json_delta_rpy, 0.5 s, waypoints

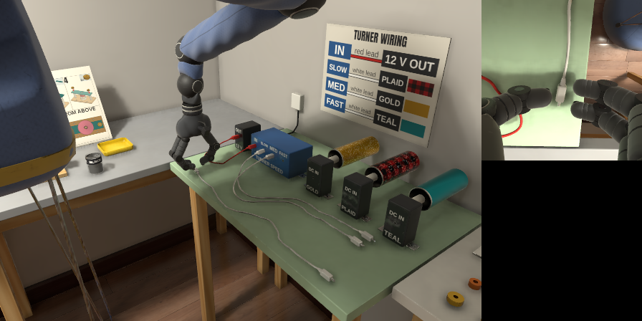R 590 247 33, 0 0 -100, -100 10 0, 23, tips 0 -23 159, 15 22 160, -15 22 160. Base. Camera 54 -701 586, 54 71 -45, 79 -61 -2

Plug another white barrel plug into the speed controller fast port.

{"arm": {"position": {"x": -0.9, "y": -0.4, "z": -33.8}, "thumb": {"thumb_x": 0.0, "thumb_y": 0.1, "thumb_z": 0.0}, "index": {"index_x": 0.0, "index_y": 0.5, "index_z": 0.1}, "middle": {"middle_x": 0.0, "middle_y": -0.1, "middle_z": 0.1}}}
